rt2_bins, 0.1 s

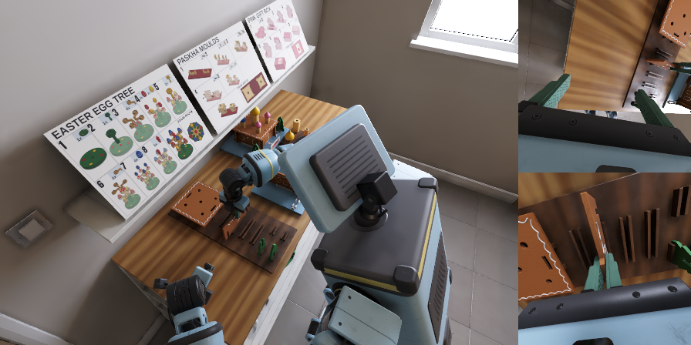R 566 20 929, 0 0 -100, -100 0 0, 7. L 463 343 1039, 26 -31 -91, 5 -94 33, 110. Base. Camera 154 500 1858, 36 -57 -74, -86 -51 -1

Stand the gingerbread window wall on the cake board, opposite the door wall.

0 128 125 144 128 128 128 242 128 128 128 128 128 128 0 128 128 128
